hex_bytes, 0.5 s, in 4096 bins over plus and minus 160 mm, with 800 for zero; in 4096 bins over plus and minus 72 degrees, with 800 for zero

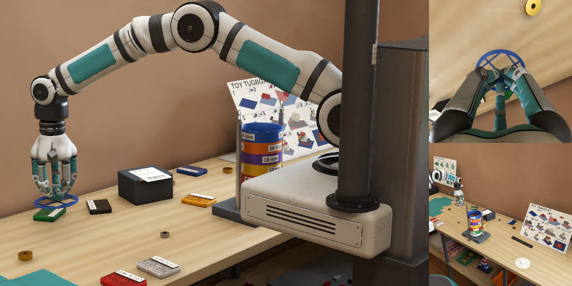R -376 534 1606, 0 100 0, -73 0 68, 9, tips 0 -11 147, 11 -3 146, 8 10 147, -8 11 147, -12 -4 145. Base. Camera 646, 0 25 97, 100 0 0

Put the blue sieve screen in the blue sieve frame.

3925C4505800800800FFF800800800800800800800800800800800800800800800800800800
